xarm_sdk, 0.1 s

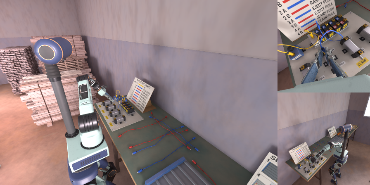R 358 565 118, 60 -23 -77, -35 -94 1, 12. Base. Camera -15 -695 818, 45 78 -43, 86 -50 -2
arm.set_servo_cartesian([357.8, 565.2, 118.4, 179.6, -39.6, -20.0])
arm.set_gripper_position(76)
base.move(0.0, 0.0, 0.0)

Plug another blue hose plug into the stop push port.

arm.set_servo_cartesian([358.8, 564.3, 112.4, 179.8, -40.1, -20.2])
arm.set_gripper_position(41)
base.move(0.0, -0.2, 0.0)
